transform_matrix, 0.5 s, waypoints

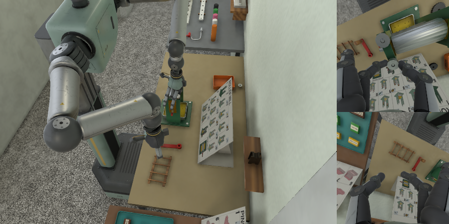R 392 -369 326, 0 0 -100, -46 89 0, 36, tips 0 -28 145, 23 102 129, 0 26 147, -23 102 129. L 425 20 252, 0 0 -100, 41 91 0, 21, tips 0 20 144, 23 -90 139, 0 -18 146, -23 -91 138. Base. Camera 570 -893 1277, -13 61 -78, 99 16 -5
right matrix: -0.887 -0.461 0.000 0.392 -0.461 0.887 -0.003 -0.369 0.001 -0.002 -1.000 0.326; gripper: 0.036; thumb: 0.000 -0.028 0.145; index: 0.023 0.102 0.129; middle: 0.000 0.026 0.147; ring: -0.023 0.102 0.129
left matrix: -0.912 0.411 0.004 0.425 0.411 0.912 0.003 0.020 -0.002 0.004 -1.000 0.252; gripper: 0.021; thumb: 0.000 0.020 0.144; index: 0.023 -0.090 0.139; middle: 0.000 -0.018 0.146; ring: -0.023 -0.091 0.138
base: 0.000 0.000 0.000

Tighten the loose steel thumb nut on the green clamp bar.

right matrix: -0.887 -0.461 0.000 0.392 -0.461 0.887 -0.003 -0.369 0.001 -0.003 -1.000 0.326; thumb: 0.000 -0.028 0.144; middle: 0.000 0.026 0.146; ring: -0.023 0.102 0.130
left matrix: -0.091 0.996 0.004 0.426 0.996 0.091 0.001 0.020 0.000 0.004 -1.000 0.253; gripper: 0.006; thumb: 0.000 0.005 0.139; index: 0.023 -0.086 0.141; middle: 0.000 0.002 0.138; ring: -0.023 -0.080 0.145
